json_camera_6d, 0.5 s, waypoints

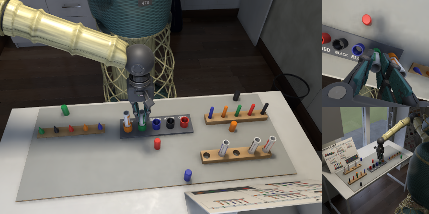R -65 21 871, -2 65 76, -99 8 -9, 17. Camera 781, 2 -65 -76
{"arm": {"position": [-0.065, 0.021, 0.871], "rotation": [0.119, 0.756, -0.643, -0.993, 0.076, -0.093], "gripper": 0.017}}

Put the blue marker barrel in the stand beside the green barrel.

{"arm": {"position": [-0.065, 0.021, 0.870], "rotation": [0.112, 0.757, -0.644, -0.993, 0.067, -0.095], "gripper": 0.039}}
